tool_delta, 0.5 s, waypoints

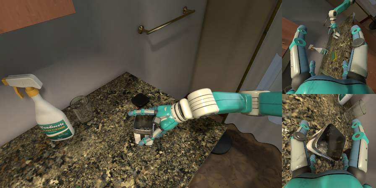R -11 460 337, -77 62 14, 18 -1 98, 123, tips 0 -69 124, 73 0 123, 0 67 125, -73 0 123. L -8 302 -189, 13 7 99, 96 24 -14, 126, tips 0 73 123, 73 0 123, 0 -73 123, -73 0 123. Camera 540, -4 68 74, 100 6 0

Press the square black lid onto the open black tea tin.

R506500489500501499498t500503499i495500500m500500498r505500500 L500500500500500500500
